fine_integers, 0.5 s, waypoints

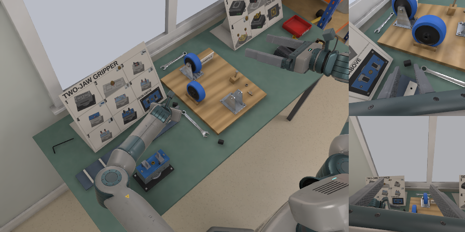R 500 -342 516, 94 17 -30, 10 -97 -24, 128. L 727 -195 47, 35 -60 -72, -86 -51 0, 38. Base. Camera 173 350 1212, 37 -38 -85, -66 -75 4
50032,-34170,51558,-23453,879,-16766,12800,72658,-19481,4662,22705,-12944,9094,3826,0,0,0

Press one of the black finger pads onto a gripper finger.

50033,-34210,51543,-23450,870,-16779,12800,74334,-22826,2641,23730,-11572,9603,3826,0,0,2
